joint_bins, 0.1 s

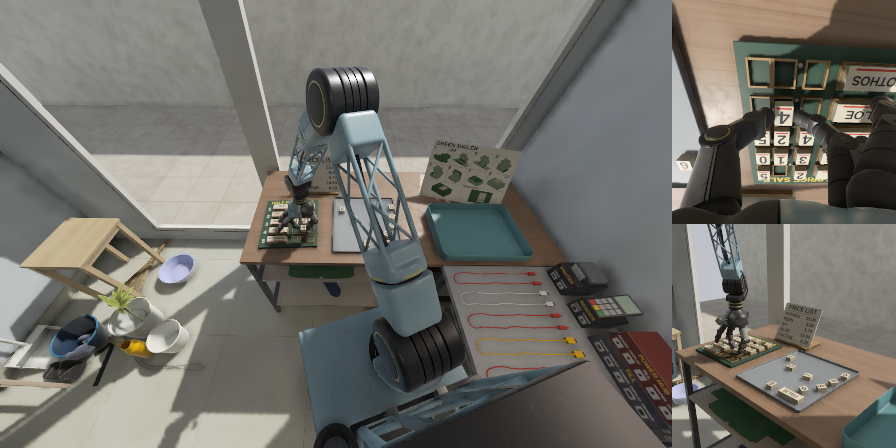R joints -5 47 9 105 -9 28 -56, 699 140 55, 1 4 -100, 26 96 4, 23, tips 0 -24 176, 30 114 165, 0 22 178, -30 115 165. Torso joints 563. Camera 13 182 908, 60 -18 -78, -29 -96 0

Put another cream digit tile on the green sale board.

128 129 128 128 128 128 128 13 128 128 128 128 128 128 128 128 128 128 128 128 128
